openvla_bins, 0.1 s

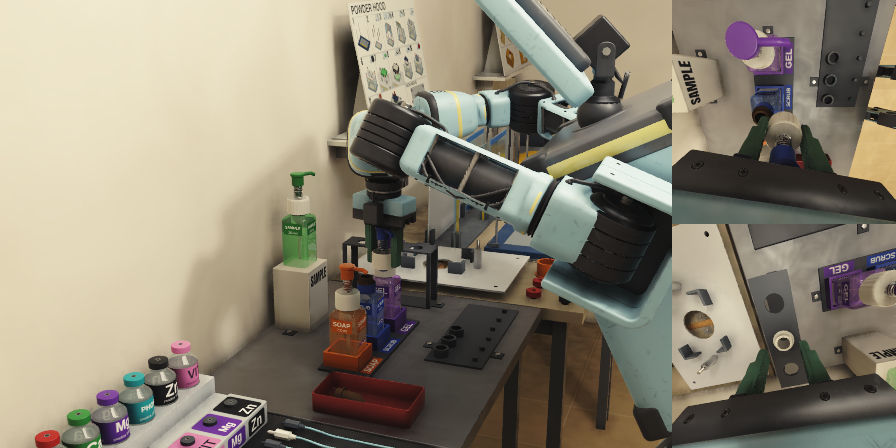R 115 -2 1909, 2 96 27, -40 26 -88, 42. L 90 63 1661, 2 96 29, 79 16 -59, 43. Base. Camera 1491, -2 -96 -28

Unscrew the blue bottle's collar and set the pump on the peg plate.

128 128 128 128 128 128 98 141 135 122 128 140 132 76 128 128 128
